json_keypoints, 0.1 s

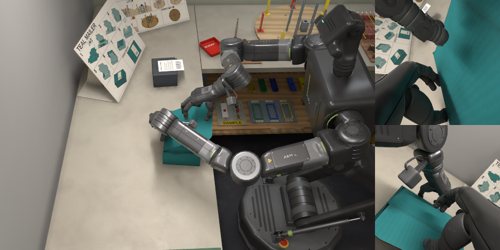R 514 2 922, 14 6 -99, 99 -6 14, 60, tips 15 9 124, 24 84 125, 6 84 125, -10 40 66, -22 39 59. L 644 0 822, 15 -4 -99, -6 100 -5, 42, tips 15 -18 124, 24 -76 125, 6 -75 125, -10 -40 66, -21 -39 60. Base. Camera 572 926 1922, -2 -66 -75, -100 0 2
{"right": {"points": [496.7, -4.9, 1040.0, 474.3, 5.0, 916.0, 553.3, -0.1, 927.0], "thumb": [15.0, 9.1, 124.3], "index": [23.5, 83.8, 125.4], "middle": [6.1, 84.3, 125.2], "ring": [-9.7, 40.3, 66.4], "little": [-21.7, 39.2, 59.3]}, "left": {"points": [626.1, 3.9, 940.3, 642.0, 30.6, 820.3, 645.6, -31.6, 823.1], "thumb": [14.6, -18.1, 124.0], "index": [24.2, -75.5, 125.2], "middle": [6.3, -75.4, 125.2], "ring": [-9.6, -40.4, 66.1], "little": [-21.3, -39.3, 59.8]}, "base": [0.0, 0.0, 0.000]}

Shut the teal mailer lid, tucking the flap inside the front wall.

{"right": {"points": [503.7, -6.3, 1018.5, 487.2, 3.5, 893.5, 565.2, -1.6, 908.1], "thumb": [15.0, 9.8, 124.3], "index": [23.5, 84.1, 125.4], "middle": [6.1, 84.2, 125.2], "ring": [-9.8, 39.8, 65.8], "little": [-21.5, 39.2, 59.3]}, "left": {"points": [625.8, 4.0, 940.1, 641.8, 30.7, 820.1, 645.3, -31.4, 822.9], "thumb": [14.4, -18.1, 124.0], "index": [23.3, -76.4, 126.2], "middle": [6.3, -75.4, 125.1], "ring": [-9.6, -40.5, 65.9], "little": [-21.4, -39.6, 59.1]}}
